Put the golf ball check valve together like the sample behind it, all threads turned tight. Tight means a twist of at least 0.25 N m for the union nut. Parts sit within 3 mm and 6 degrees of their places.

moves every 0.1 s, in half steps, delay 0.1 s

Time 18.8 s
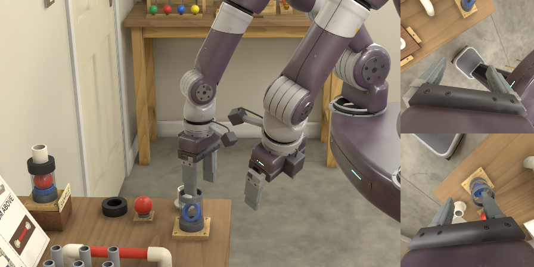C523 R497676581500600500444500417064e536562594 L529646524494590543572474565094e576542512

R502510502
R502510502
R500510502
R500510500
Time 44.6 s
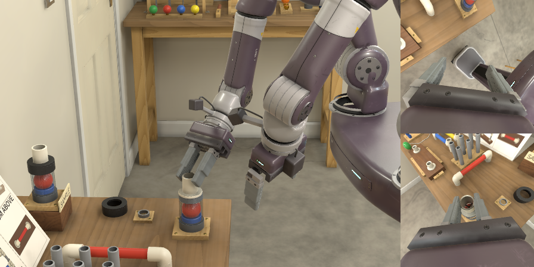C523 R490667572452564440421500562032e540564609 L529646524494590543572474565094e575542512

hold
hold
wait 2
R509488511
R516474525500500500532
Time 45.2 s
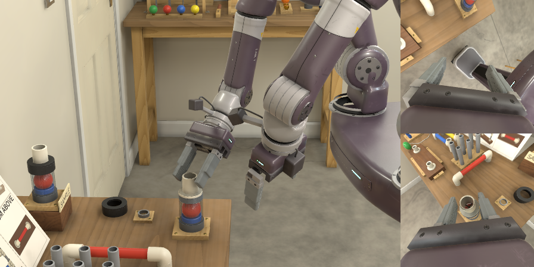C523 R490667572452564440421500562050e540564609 L529646524494590543572474565094e575542512

R511462541500502500500
R498458554500504500500
R471470559498508502500
R442486555498510502500
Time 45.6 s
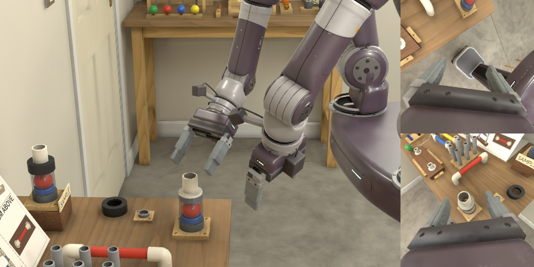C523 R491660579451564440422500563082e544559614 L529646524494590543572474565094e575542512

R422502549498512502500
R415512543498512502500
R413520543498512504500
R411524545496514504500
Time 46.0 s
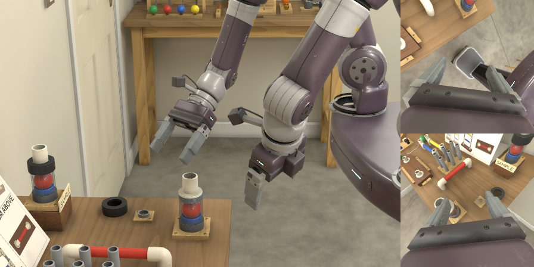C523 R476660590446562443427500568082e539562619 L529646524494590543572474565094e575542512

R411532541496514504500
R413542537498514504500
R426556524498514504500
R439564511498514504500
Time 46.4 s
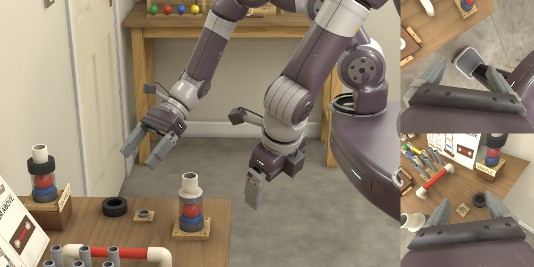C523 R458668599440560446433500574082e528573623 L529646524494590543572474565094e576542512

R460560499498512504500
R477544494
R490524495500506502500
R498508498
